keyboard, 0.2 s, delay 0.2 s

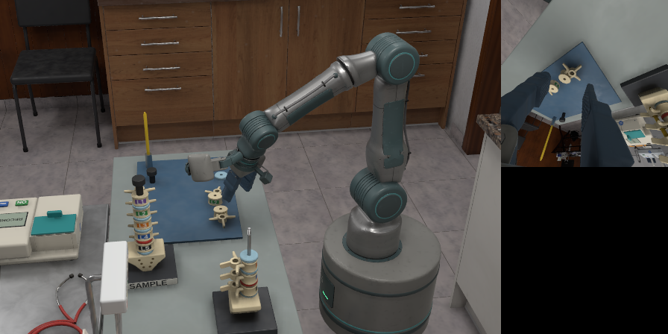R -55 1048 1545, -32 92 23, -69 -5 -73, 56. Base. Camera 2044, 0 53 85, 100 0 0

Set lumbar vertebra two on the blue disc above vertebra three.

> a10 f8 w24 e8 l1
